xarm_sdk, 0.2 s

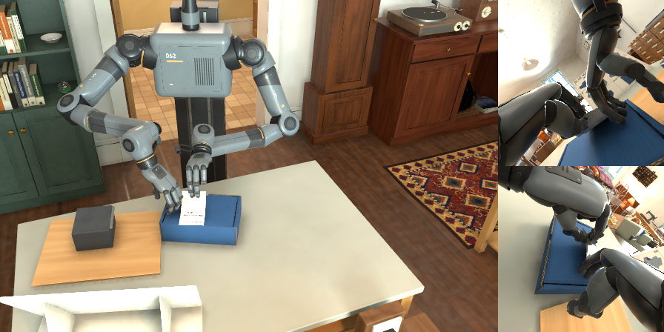R 547 -53 896, -5 -11 -99, 55 83 -12, 56, tips 17 11 124, 27 84 125, 6 83 124, -16 83 121. L 553 41 934, 65 4 -76, -76 5 -65, 0, tips 17 -40 123, 24 -53 124, 6 -53 125, -14 -42 57. Base. Camera 1665 204 1829, -81 0 -58, 0 100 1
right.set_servo_cartesian([546.8, -53.1, 896.0, -173.3, 0.9, 146.6])
right.set_gripper_position(499)
right.move_thumb(16.9, 10.6, 123.6)
right.move_index(26.9, 83.9, 124.7)
right.move_middle(5.6, 83.1, 124.5)
right.move_ring(-15.8, 83.0, 121.1)
left.set_servo_cartesian([553.3, 40.9, 933.9, -139.5, 3.6, -90.6])
left.set_gripper_position(0)
left.move_thumb(17.0, -40.4, 122.8)
left.move_index(24.0, -53.1, 124.0)
left.move_middle(5.6, -53.1, 124.7)
left.move_ring(-13.5, -42.3, 56.8)
base.move(0.0, 0.0, 0.0)

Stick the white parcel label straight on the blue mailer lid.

right.set_servo_cartesian([545.7, -53.1, 890.1, -172.4, 0.7, 146.7])
right.set_gripper_position(517)
right.move_thumb(17.0, 10.7, 123.6)
right.move_index(26.9, 85.6, 124.8)
right.move_middle(5.6, 84.8, 125.1)
right.move_ring(-15.4, 83.2, 121.2)
left.set_servo_cartesian([554.7, 41.3, 933.7, -139.6, 3.6, -90.6])
left.move_thumb(18.9, -47.9, 120.4)
left.move_index(24.0, -49.0, 123.0)
left.move_middle(5.6, -49.2, 122.8)
left.move_ring(-13.5, -42.4, 56.7)
